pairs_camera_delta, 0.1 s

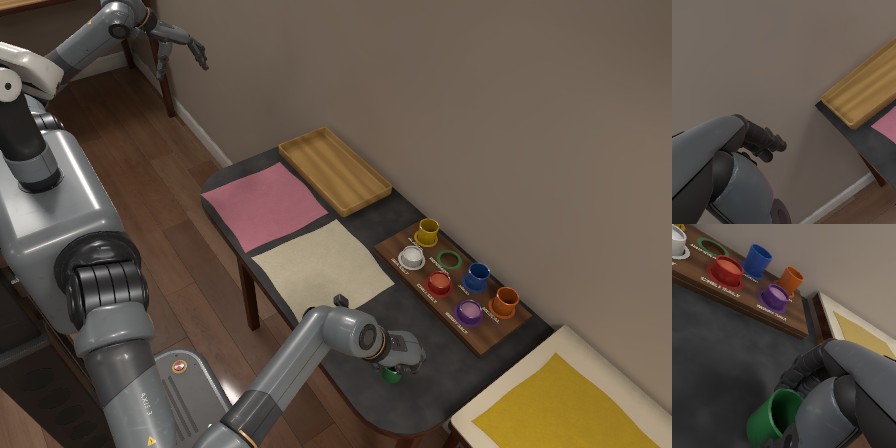R 117 281 999, -4 67 74, 97 -15 18, 42, tips 17 16 124, 26 75 125, 6 74 125, -13 40 67. L -400 -401 1286, -4 68 74, -82 40 -42, 96, tips 17 13 122, 29 -106 123, 6 -107 125, -18 -107 121. Base. Camera 965, 4 -68 -74

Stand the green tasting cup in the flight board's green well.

R: position x=+0 y=+0 z=+0 grip=-15 thumb thumb_x=+0 thumb_y=+0 thumb_z=+0 index index_x=+0 index_y=-3 index_z=+0 middle middle_x=+0 middle_y=+0 middle_z=-1 ring ring_x=+0 ring_y=+0 ring_z=+0 | L: position x=+0 y=+0 z=+0 | base forward=+0 left=+0 turn_left=+0.0
